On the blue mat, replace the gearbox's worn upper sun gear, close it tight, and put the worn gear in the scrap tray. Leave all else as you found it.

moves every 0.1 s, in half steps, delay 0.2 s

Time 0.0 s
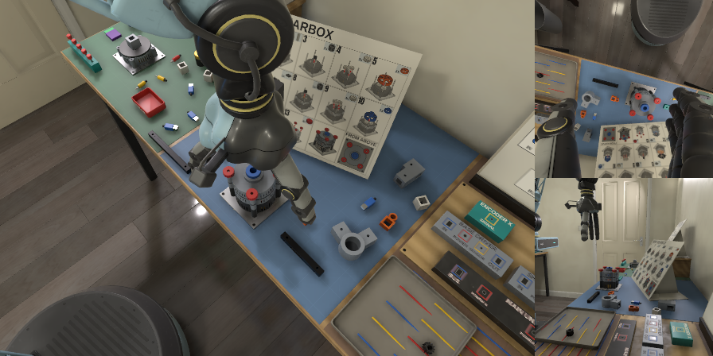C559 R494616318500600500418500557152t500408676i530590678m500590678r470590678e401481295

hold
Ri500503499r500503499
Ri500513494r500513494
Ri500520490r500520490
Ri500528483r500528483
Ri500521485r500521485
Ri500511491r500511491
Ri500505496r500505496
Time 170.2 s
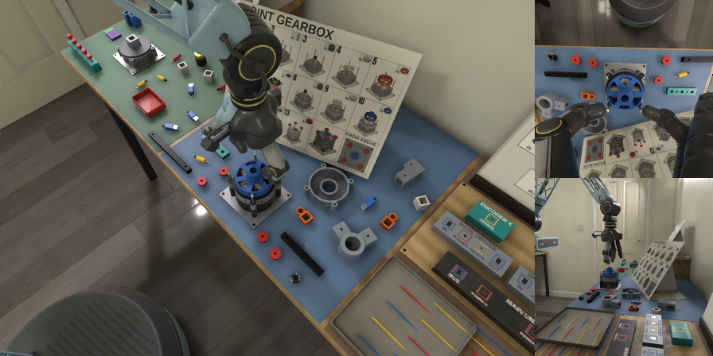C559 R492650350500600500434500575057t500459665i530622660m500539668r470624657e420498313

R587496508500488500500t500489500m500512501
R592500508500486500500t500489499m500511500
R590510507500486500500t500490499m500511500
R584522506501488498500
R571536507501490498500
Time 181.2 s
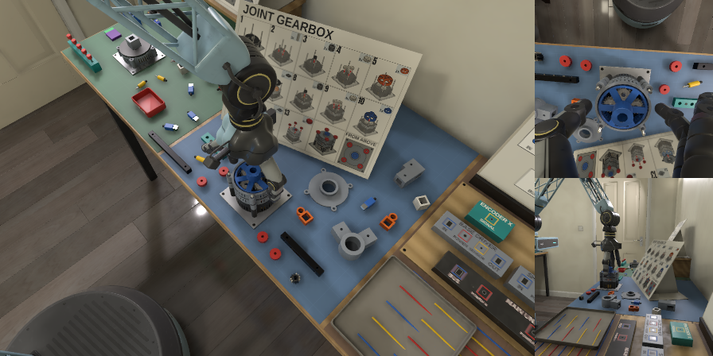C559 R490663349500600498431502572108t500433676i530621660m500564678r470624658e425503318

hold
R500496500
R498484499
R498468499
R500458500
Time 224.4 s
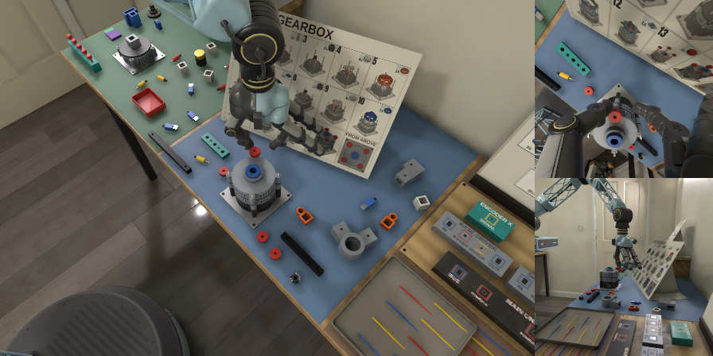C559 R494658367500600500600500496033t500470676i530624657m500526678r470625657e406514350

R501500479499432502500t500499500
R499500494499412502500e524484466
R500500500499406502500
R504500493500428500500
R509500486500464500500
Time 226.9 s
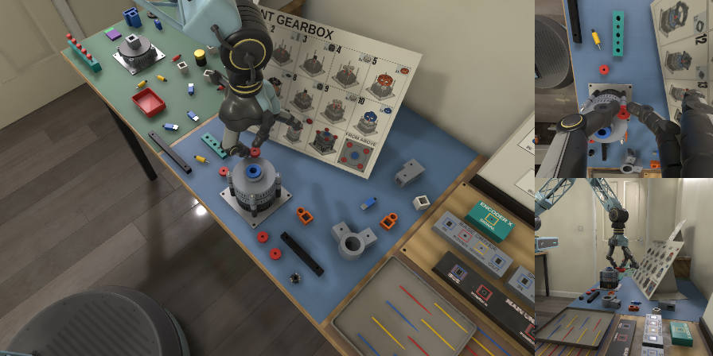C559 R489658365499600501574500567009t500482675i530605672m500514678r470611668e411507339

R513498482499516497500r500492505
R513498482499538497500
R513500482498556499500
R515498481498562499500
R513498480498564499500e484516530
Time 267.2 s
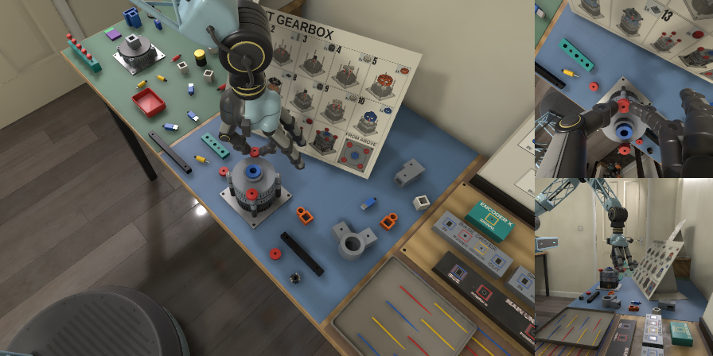C559 R491657363500600500599500489015t500479675i530599675m500518678r470600675e405511348

Rt500513495m500479491
Rt500504499m500494498
Rt500499500m500501500
hold
Rt500499500
Rm500500499
Rt500497500m500503500
Rt500493500i500509494m500507500r500509494
Rt500491500i500515491m500507500r500515491
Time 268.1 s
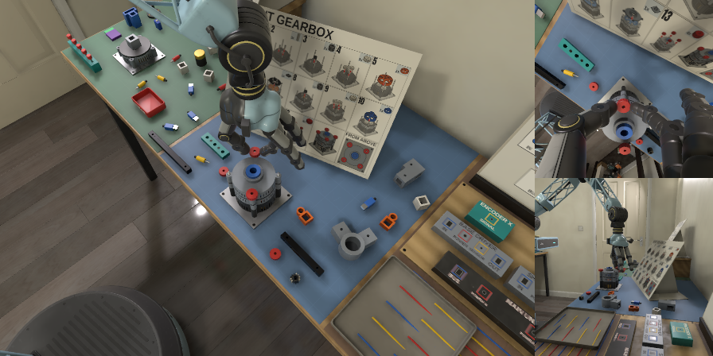C559 R491657363500600500599500489020t500477676i530599675m500521678r470600675e405511348

Rt500495500i500519487m500504500r500516490
Rt500499500i500514490r500514490
Ri500509492
Ri500508493r500506495
Ri500505496r500505495
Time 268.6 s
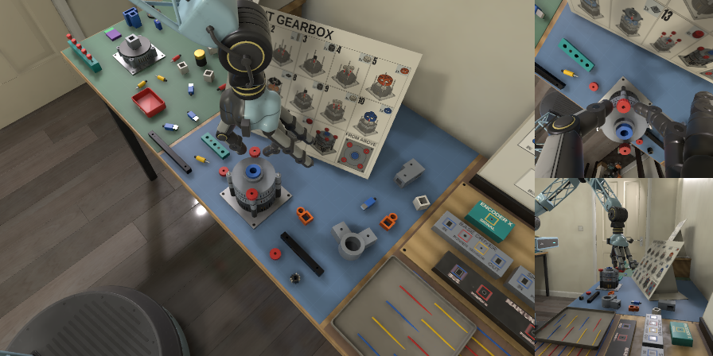C559 R491657363500600500599500489034t500470676i530618663m500527678r470618663e405512348

Ri500505496
Rr500503497
R501494498r500503497
R501476498500502500500i500502498r500503497
R503458488500508500500
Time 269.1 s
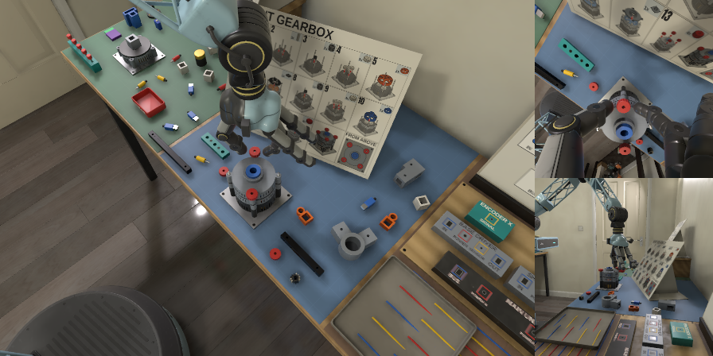C559 R491657363500600500599500489033t500470676i530623658m500527678r470620661e405512348

R508452453500530500500r500503497
R518460415500556500500r500503497
R524476383502576501500r500506495
R527490371502584501500e519502488
R527502366499586502500r500507493e528512496
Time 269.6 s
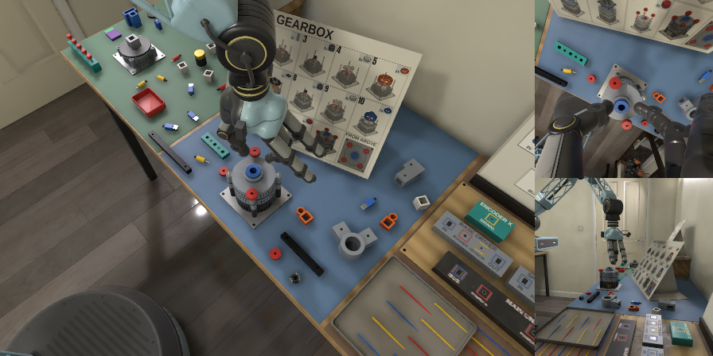C559 R493647351501600500592500462033t500470676i530623659m500527678r470618663e403507345

R527514371497584501500r500503497e539520498
R524540383497576501500r500502498e551532501
R519564406500560500500e558546506
R511580441500538500500r500504496e556550509
R506582468498520499500
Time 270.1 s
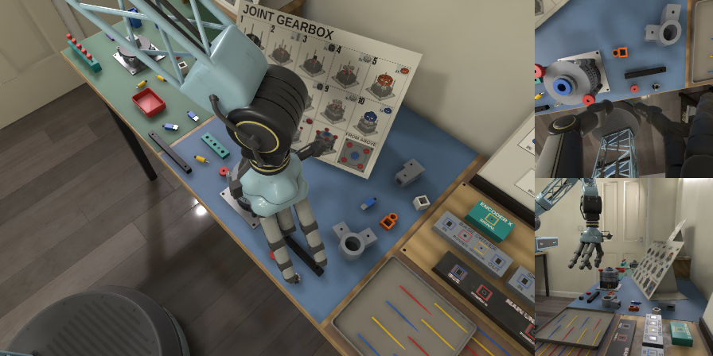C559 R500652318499600500543501410033t500470676i530623659m500527678r470622660e411510342

R501574487498508499500
R499562497r500503497
R500546500r500503497
R500532500
hold
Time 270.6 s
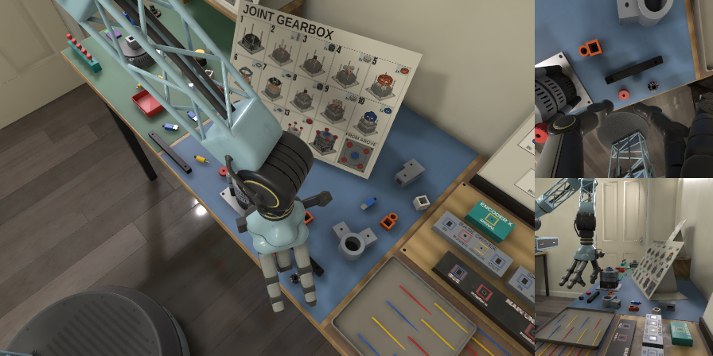C559 R501671312499600500530501405033t500471676i530623659m500527678r470621660e424521344

R499504502r500503497
hold
hold
Rr500503497
hold
Rr500503497
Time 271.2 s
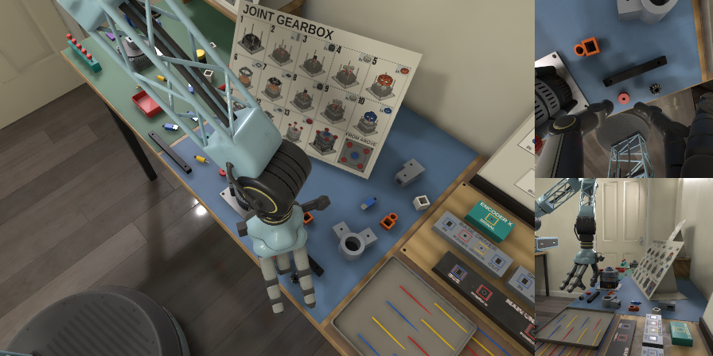C559 R501674312500600500530500405033t500471676i530623659m500527678r470619662e426524344

Rr500503497
R500504500r500506494
R503518499
R504534500
R503538502
R502530501
R500514500
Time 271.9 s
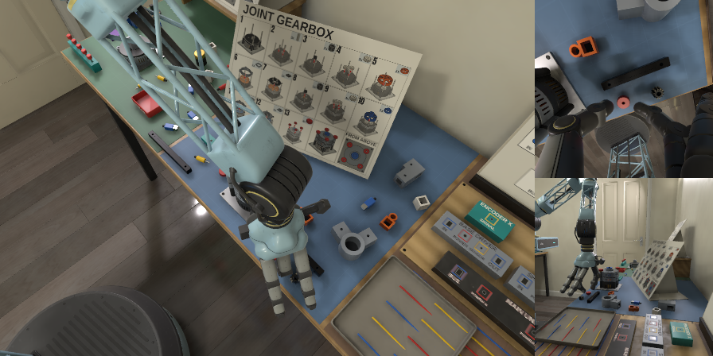C559 R502679312500600500530500405033t500471676i530623659m500527678r470619662e428526344

hold
hold
Rt500502500i500502498m500498500
Rt500505500m500495500
Rt500509500m500492500
Rt500505500m500496500
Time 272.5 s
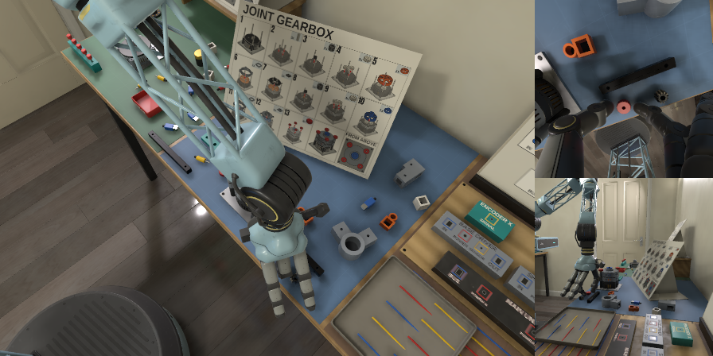C559 R502682312500600500530500405031t500471676i530623659m500526678r470619662e430528344

Rt500505500m500495500
Rt500501500m500498500
Rt500504499i500501499m500493498r500504496
Rt500508497i500497503m500488495r500500499
Rt500509496i500493506m500485494r500496503
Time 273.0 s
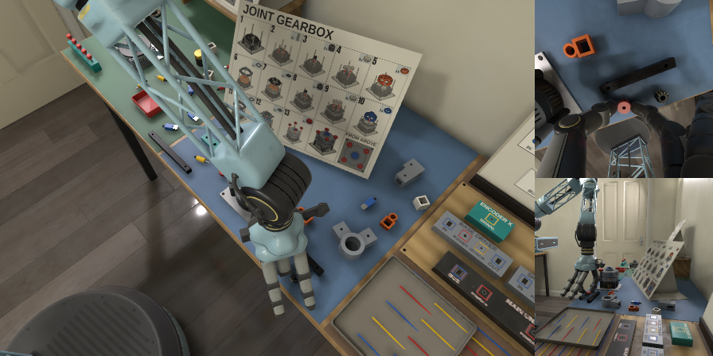C559 R502682312500600500530500405021t500477676i530622659m500521678r470619662e430528344

Rt500510497i500491507r500495504
Ri500491506r500496503
Rt500509497i500493505r500497502
Ri500494504
R500498500i500492505r500499501
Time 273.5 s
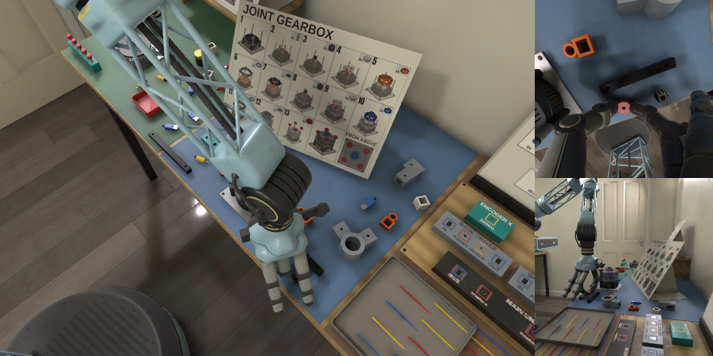C559 R502682312500600500530500405017t500478676i530611668m500519677r470610669e430528344

R500488500i500495503
R500480500
R500476500i500497501
R500478500
R500486500i500496502
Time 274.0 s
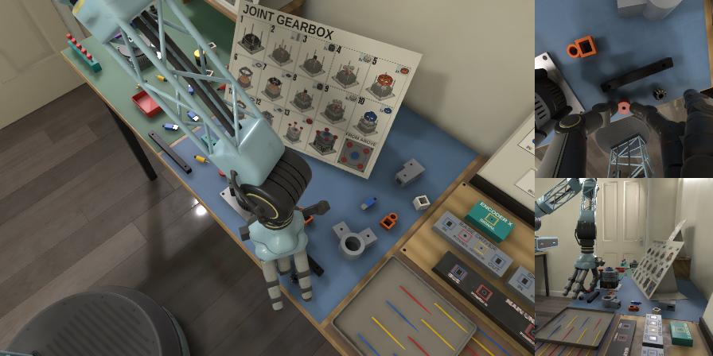C559 R502679313500600500530500405017t500478676i530604672m500519677r470608670e429527344

Ri500495502
hold
hold
R500478500500498500500i500497501e487492506
R500452500500496500500
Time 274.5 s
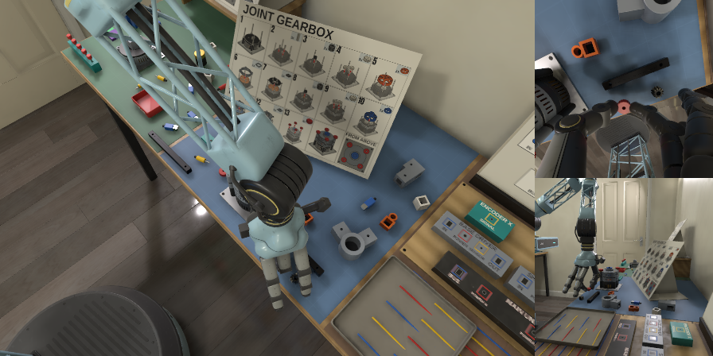C559 R502677313500600500530500405017t500478676i530597675m500519677r470608670e427525344

R500418507500486500500
R501398513500474500500
R502394523500448500500
R501406536499424502500
R502436542499410502500e471456470
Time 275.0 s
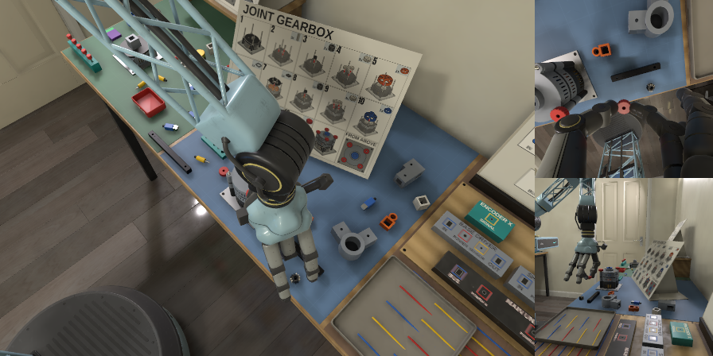C559 R502659314500600500543500410017t500478676i530595676m500519677r470608670e420516342

R503466544499406502500e485472474
R502488542499406502500e500482474
R504496543500408500500e507484474
R502500542502408501500e509486475
R501500543502408501500
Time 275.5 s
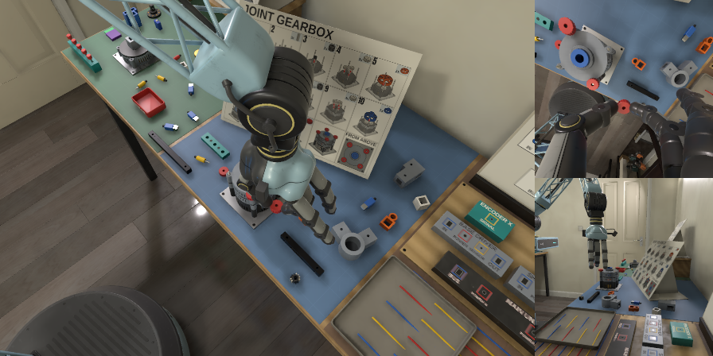C559 R502647324500600500592500462017t500478676i530595676m500519677r470608670e413505334

R502500542500408500500
R502500542500406500500
R501500543500406500500
R504500543502408501500
R502500542502412501500
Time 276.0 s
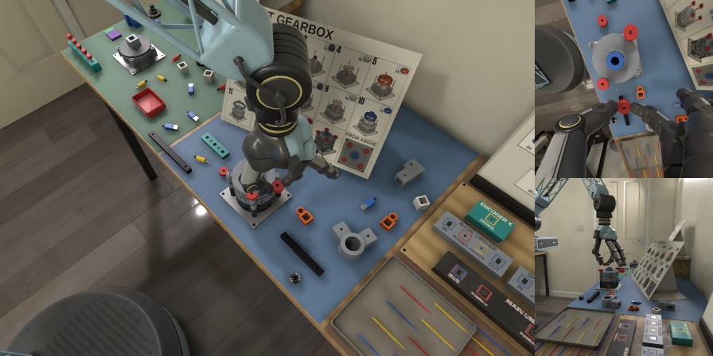C559 R503647336500600500586500552017t500478676i530595676m500519677r470608670e416502328

R503502537500416500500e513502487
R502504534500426500500e513504491
R500508531500436500500e514504492
R502512523502448501500e517506492
R501520517502460501500
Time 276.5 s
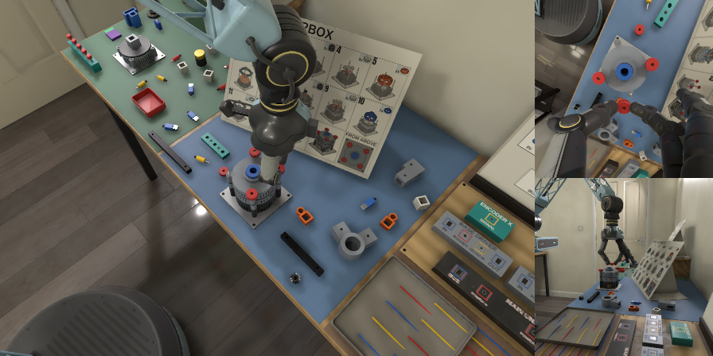C559 R503648346500600500528500596017t500478676i530595676m500519677r470608670e420502323

R499526509500478500500
R498526503
R500516500
R500506500
hold
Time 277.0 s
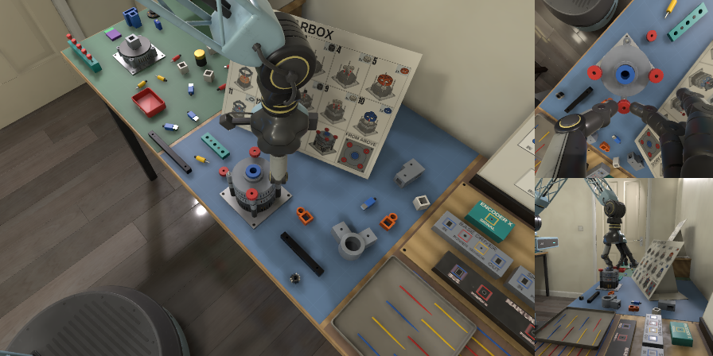C559 R504653349500600500504500600017t500478676i530595676m500519677r470608670e423505323

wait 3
R500502500
R498506499
R498510499
R500510500
R500510500
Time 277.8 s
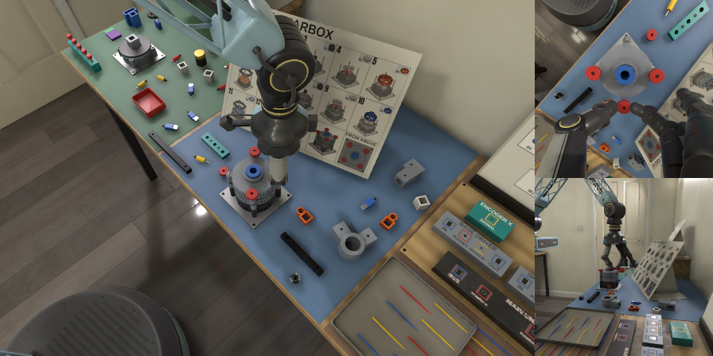C559 R504654349500600500504500600017t500478676i530595676m500519677r470608670e424505323

R500508500
R500506500
R500504500
R500500500
hold
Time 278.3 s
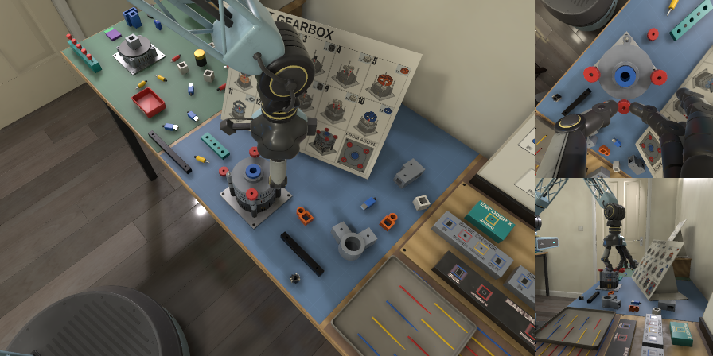C559 R504656349500600500504500600017t500478676i530595676m500519677r470608670e425506324

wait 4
Rm500488496
Rt500504498m500494498
Rt500499500m500499500
Rm500501500
hold
Rt500499500m500501500
Rt500498500m500501500
Rt500496500m500504500
hold
Ri500511494r500506496
Ri500520489r500509494
Rt500499500i500520488r500512491
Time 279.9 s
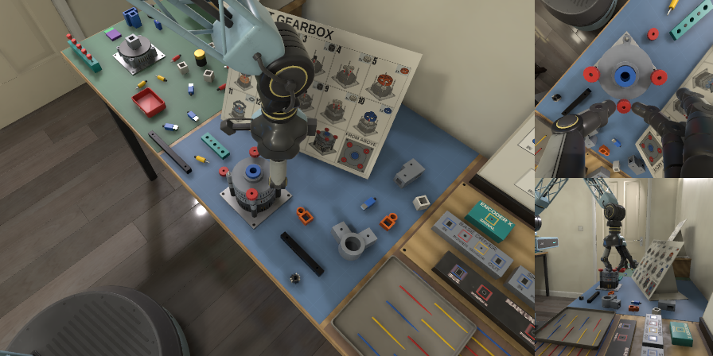C559 R504656349500600500504500600027t500474676i530595676m500524678r470608670e425506324

Ri500514491r500510491
R487498487i500511492r500508493
R467498470i500509493r500505496
R478498475r500505496
R515500495r500505496
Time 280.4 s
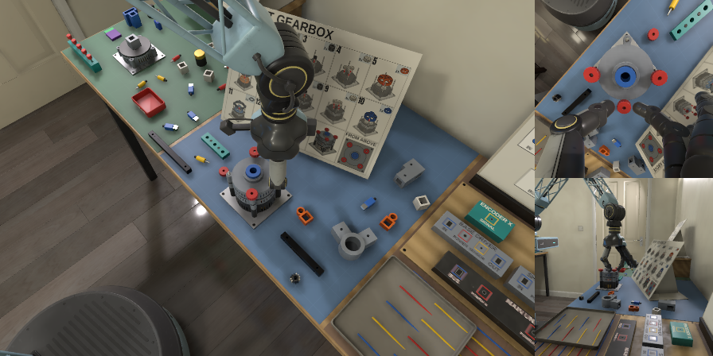C559 R503656349500600500504500600029t500472676i530617663m500525678r470619662e425506323

R544502502
R553500484500500500500m500496499
R540498500m500494499
R524500548m500492498
R496502563m500494499
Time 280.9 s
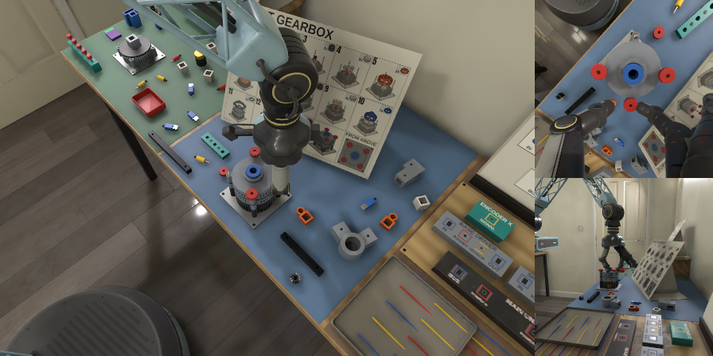C559 R506656345500600500503500600036t500472676i530624657m500532679r470624657e427506321

R466500528m500499500
R452498501m500501501
R447500514
R460500501t500504499
R475500454t500507499m500501500e488480481
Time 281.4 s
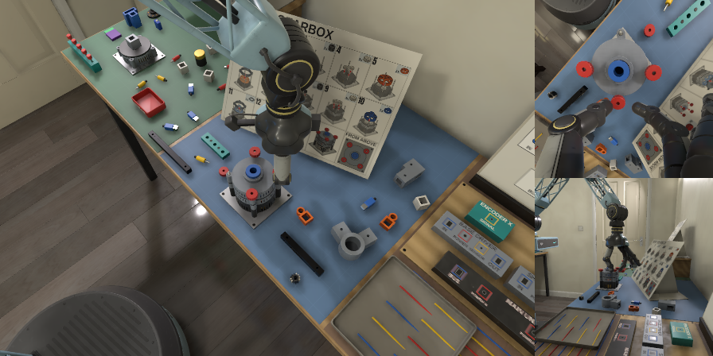C559 R504656351500600500504500600032t500469677i530624657m500524678r470625657e425507324

R504498437t500506499
R533498471t500502500
R546502498t500500499
R553502486t500499500m500497499
R540500500m500495499
